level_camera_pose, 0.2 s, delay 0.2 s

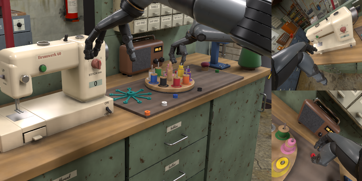R 212 456 1700, -1 100 2, -72 -2 70, 30, tips 16 24 124, 26 70 125, 6 70 125, -13 40 66. L -62 242 965, 0 100 0, 95 0 -31, 96, tips 17 13 122, 29 -106 123, 6 -107 125, -18 -107 121. Camera 538, 0 34 94, 100 -1 0
R553614675499600502428498570030t500500500i500500500m500500500r500500500 L485561491500600500595500469096t500500500i500500500m500500500r500500500

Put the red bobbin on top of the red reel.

R553622680498600503429497570030
